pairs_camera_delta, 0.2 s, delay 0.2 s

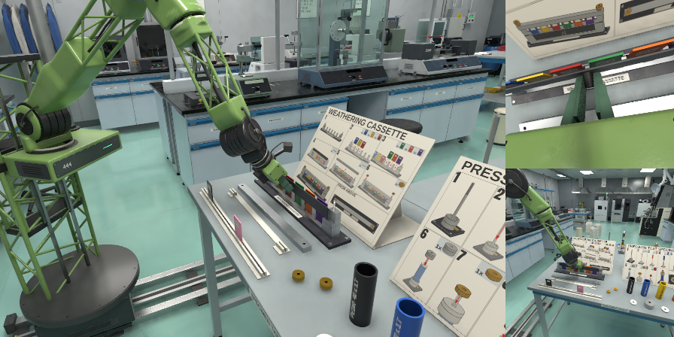R 111 64 978, 58 60 54, 42 35 -84, 15. Base. Camera 519, -4 -92 -40

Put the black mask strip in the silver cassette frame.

position x=+2 y=+1 z=+0 grip=-15 | base forward=+0 left=+0 turn_left=+0.0
